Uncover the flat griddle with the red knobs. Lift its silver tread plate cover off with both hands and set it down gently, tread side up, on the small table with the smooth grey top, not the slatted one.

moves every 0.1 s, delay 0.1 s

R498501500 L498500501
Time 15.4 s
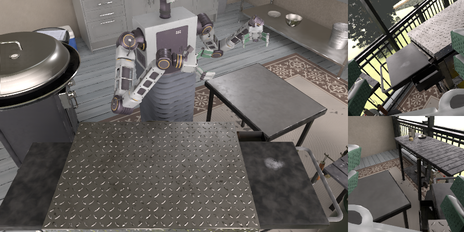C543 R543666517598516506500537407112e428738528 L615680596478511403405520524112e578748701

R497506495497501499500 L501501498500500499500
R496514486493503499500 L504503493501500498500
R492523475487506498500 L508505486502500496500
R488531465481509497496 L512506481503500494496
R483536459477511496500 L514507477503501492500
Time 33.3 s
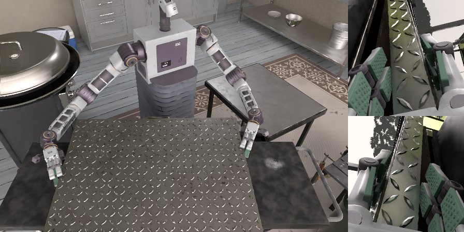C543 R370748417545508411500600509049e366751567 L585746456459509409500400491050e599746608

R502500501500500500490
R502500501500500500490
L495498501
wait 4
R502498501498499500500 L496497501498501500500
R502496501497499500500 L496495501497501500500
R502491501496499500500 L496491501495501499500
R502485501494500500500 L496487501493501499500
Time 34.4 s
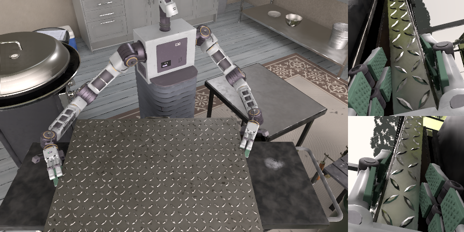C543 R370748417545508411500600509049e366751567 L585746456459508409500400491050e599747608

R502478502492500500500 L496482502492501499500
R502472503491500500500 L496476503491501500500
R502468503492499499500 L496473504492501500500
R502469503493499500500 L496475503493501500500
R502471503494500500500 L496476503494501500500
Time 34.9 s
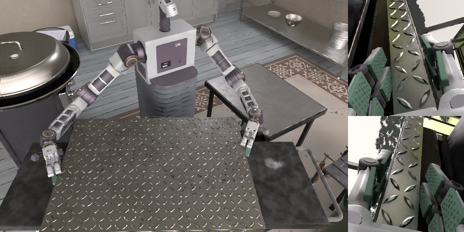C543 R370742417545503411500600503049e367752567 L585742455459503409500400497050e598748609

R502474503494500499500 L496477503494501500500
hold
R502487502 L497489501
hold
hold
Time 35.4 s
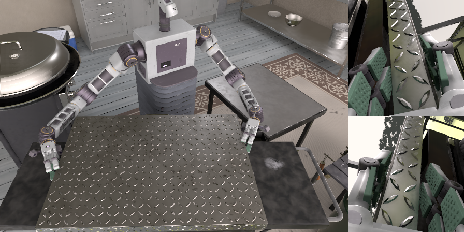C543 R370736417545500411500600500049e366751567 L585737455458500409500400500050e599747608

R503482502 L497484503
R505475501 L499476504
R511465499496498500500 L504466506496500500500
R519460496496497499500 L511461508496499500500
R531456490496496500500 L521455512496498500500
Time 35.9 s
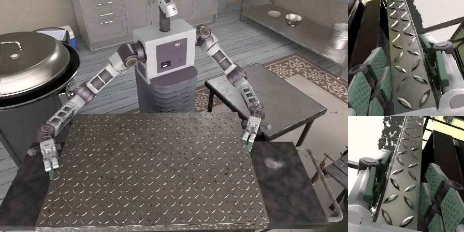C543 R372731416545500411500600500049e364748567 L586732456459501409500400499050e601745609

R542456486496495499500 L530455516496497500500
R554459484496494499500 L539460521495496500500
R561464483496493500500 L544466524495496500500
R563472484497493500500 L545473526496495500500
R562477486497493500500 L544477527496495500500
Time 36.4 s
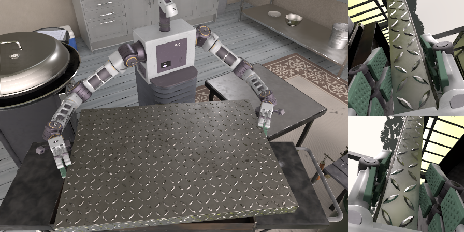C543 R394716407552500414500600500049e362738556 L604716464466501406500400500050e612736617

R559482490497493500500 L540484528496495500500
R555486493497493499500 L537487527496496500500e504505515
R554488495497494499500 L536489528496496500500
R556489496497494499500 L537490529496495499500
R559488498497493499500 L538490532496495499500
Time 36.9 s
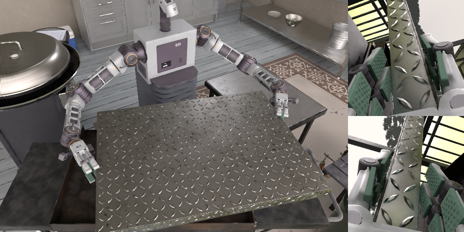C543 R423713399560500420500600500049e367731544 L626713477475501403500400499050e619735630

R563489500497493499500e529507472 L541491536496495499500
R567489501497493499500 L543491540496494499500
R571489503497492499500 L545491543496494499500
R571488505497492499500 L544491545497494499500
R571488508497492499500 L543491548497494499500
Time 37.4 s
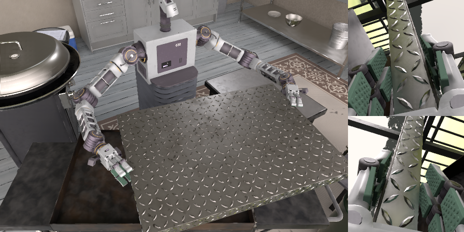C543 R455713397568500427500600500049e378732532 L649713495486500401500400500050e623735646

R571488511496492498500 L542491550497494499500
R571488514496492498500 L541491552496493499500
R571489516496492498500 L540492554497493499500
R570489518497492498500e542507482 L538492555498493499500
R567488520497492498500e542507484 L535492555498494499500
